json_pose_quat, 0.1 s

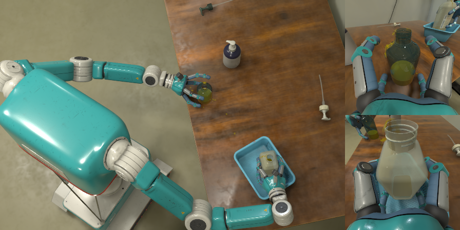R 339 -654 90, 67 61 -42, 26 -72 -64, 82, tips 0 -49 123, 45 0 123, 0 47 123, -48 0 123. L 467 -282 60, 30 -94 -17, -63 -33 70, 115, tips 0 64 123, 64 0 123, 0 -64 123, -64 0 123. Camera -149 -729 1927, 24 25 -94, 56 -83 -8
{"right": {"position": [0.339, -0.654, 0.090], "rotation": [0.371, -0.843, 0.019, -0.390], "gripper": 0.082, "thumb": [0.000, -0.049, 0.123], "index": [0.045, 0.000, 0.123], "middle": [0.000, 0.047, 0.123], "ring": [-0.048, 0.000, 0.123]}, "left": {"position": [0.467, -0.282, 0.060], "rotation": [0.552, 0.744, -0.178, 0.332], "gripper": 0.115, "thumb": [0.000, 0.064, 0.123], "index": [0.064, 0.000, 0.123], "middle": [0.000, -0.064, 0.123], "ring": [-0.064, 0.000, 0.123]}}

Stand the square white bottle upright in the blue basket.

{"right": {"position": [0.339, -0.654, 0.082], "rotation": [0.370, -0.843, 0.020, -0.389], "gripper": 0.067, "thumb": [0.000, -0.033, 0.121], "index": [0.022, 0.000, 0.119], "middle": [0.000, 0.023, 0.119], "ring": [-0.023, 0.000, 0.119]}, "left": {"thumb": [0.000, 0.063, 0.123]}}
